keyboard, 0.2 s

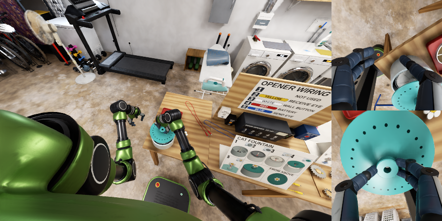R -23 732 378, 0 100 0, 88 0 -47, 33, tips 0 -25 145, 12 24 146, -12 25 146. L -216 733 445, 0 100 0, 85 0 53, 49, tips 0 34 145, 12 -32 146, -12 -32 147. Base. Camera 896, 0 80 60, 100 0 0

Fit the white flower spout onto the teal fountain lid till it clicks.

R> f8 s1 x15
